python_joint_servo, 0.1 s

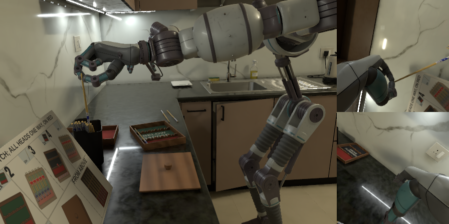R joints 74 65 -40 121 -124 82 -135, 676 -332 1067, 0 0 -100, 100 0 0, 119, tips 21 -14 152, 30 130 154, 6 130 155. L joints 135 70 -122 89 -12 -23 69, 915 597 1173, 72 48 -49, -69 48 -54, 0, tips 24 -49 133, 28 -67 135, 8 -55 81. Torso joints 471. Base. Camera 814 1361 1284, -16 -95 -28, -98 18 -4
right.servo_j([1.283, 1.140, -0.695, 2.109, -2.167, 1.436, -2.365])
right.gripper.move(0.119)
right.move_thumb(0.021, -0.014, 0.152)
right.move_index(0.030, 0.130, 0.154)
right.move_middle(0.006, 0.130, 0.155)
left.servo_j([2.352, 1.220, -2.134, 1.558, -0.211, -0.407, 1.212])
left.gripper.move(0.000)
left.move_thumb(0.024, -0.049, 0.133)
left.move_index(0.028, -0.067, 0.135)
left.move_middle(0.008, -0.055, 0.081)
torso.move(0.471)
base.move(0.000, 0.000, 0.000)

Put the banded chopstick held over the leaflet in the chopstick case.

right.servo_j([1.281, 1.143, -0.694, 2.109, -2.165, 1.432, -2.365])
left.servo_j([2.435, 1.198, -2.210, 1.612, -0.097, -0.476, 1.080])
left.move_thumb(0.025, -0.052, 0.131)
left.move_index(0.029, -0.064, 0.134)
